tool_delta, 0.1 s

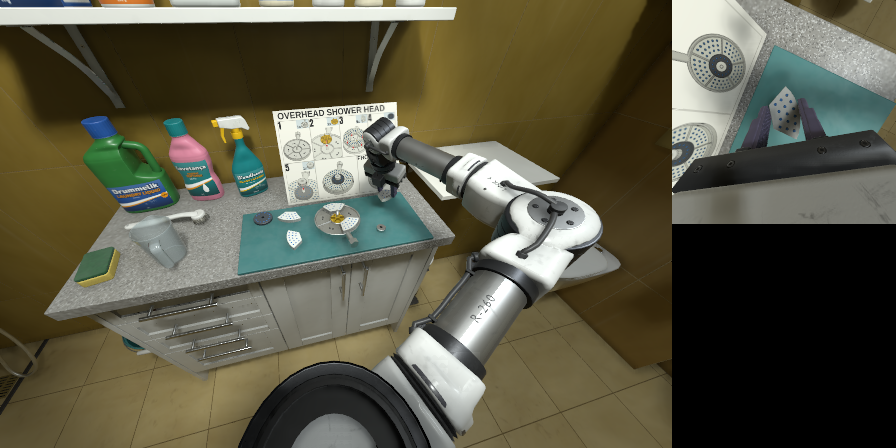R 165 425 594, 27 92 30, 77 -2 -63, 39. Camera 501, 0 70 72, 100 0 0

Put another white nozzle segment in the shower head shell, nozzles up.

R473484488515495467495
